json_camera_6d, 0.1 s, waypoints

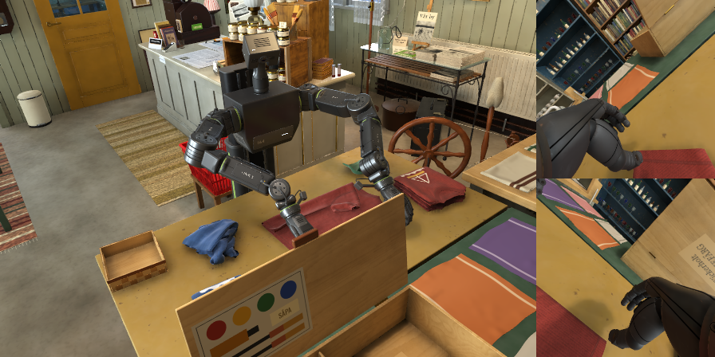R 127 217 1233, 17 91 38, 52 25 -82, 39, tips 13 13 104, 18 65 106, 3 66 106, -11 66 102, -24 67 92. L 415 141 1314, 17 91 38, -52 -25 82, 40, tips 13 -13 104, 17 -66 106, 3 -65 105, -11 -66 102, -23 -67 91. Base. Camera 888, -8 -85 -52
{"right": {"position": [0.127, 0.217, 1.233], "rotation": [0.839, -0.335, 0.429, 0.517, 0.245, -0.820], "gripper": 0.039, "thumb": [0.013, 0.013, 0.104], "index": [0.018, 0.065, 0.106], "middle": [0.003, 0.066, 0.106], "ring": [-0.011, 0.066, 0.102], "little": [-0.024, 0.067, 0.092]}, "left": {"position": [0.415, 0.141, 1.314], "rotation": [-0.835, 0.337, -0.435, -0.524, -0.245, 0.816], "gripper": 0.040, "thumb": [0.013, -0.013, 0.104], "index": [0.017, -0.066, 0.106], "middle": [0.003, -0.065, 0.105], "ring": [-0.011, -0.066, 0.102], "little": [-0.023, -0.067, 0.091]}, "base": [0.000, 0.000, 0.000]}

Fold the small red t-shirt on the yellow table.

{"right": {"position": [0.128, 0.218, 1.253], "rotation": [0.836, -0.335, 0.434, 0.536, 0.332, -0.777], "gripper": 0.040, "thumb": [0.013, 0.013, 0.104], "index": [0.018, 0.066, 0.106], "middle": [0.003, 0.066, 0.106], "ring": [-0.011, 0.066, 0.102], "little": [-0.023, 0.068, 0.092]}, "left": {"position": [0.416, 0.149, 1.325], "rotation": [-0.835, 0.335, -0.436, -0.538, -0.330, 0.776], "gripper": 0.040, "thumb": [0.013, -0.012, 0.104], "index": [0.017, -0.066, 0.106], "middle": [0.003, -0.066, 0.105], "ring": [-0.011, -0.066, 0.102], "little": [-0.023, -0.068, 0.091]}, "base": [0.000, 0.000, 0.000]}
